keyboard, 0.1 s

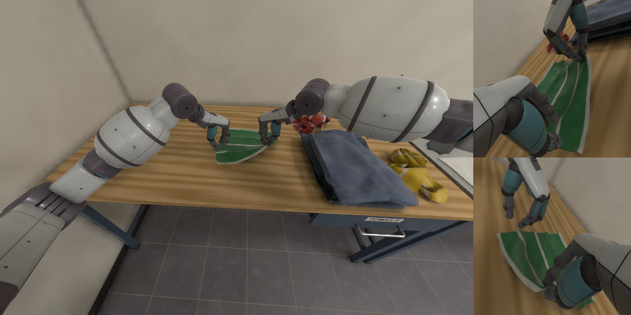R 130 424 526, 0 100 0, -67 0 75, 0, tips 21 46 153, 32 63 155, 5 58 153. L -74 436 519, 0 100 -1, -69 -1 -73, 21, tips 21 -37 154, 31 -77 156, 5 -79 156. Base. Head 5 45. Camera 1326, 0 71 71, 100 0 0

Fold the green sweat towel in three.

L> d1 f3 s3 z45 thumb 0 2 0 index 0 -3 -1 middle 0 -3 0
